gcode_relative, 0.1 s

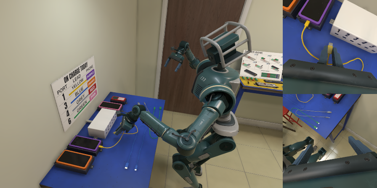R 338 -254 259, 37 44 -82, 77 -64 0, 110. L 577 366 61, 58 13 -80, 22 -97 1, 15. Base. Camera 289 1052 782, 18 -83 -52, -97 -24 4

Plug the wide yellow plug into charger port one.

T2 G91 G1 X2.1 Y-0.9 Z-0.2 A0.2 B-0.5 C-3.2 S0.0
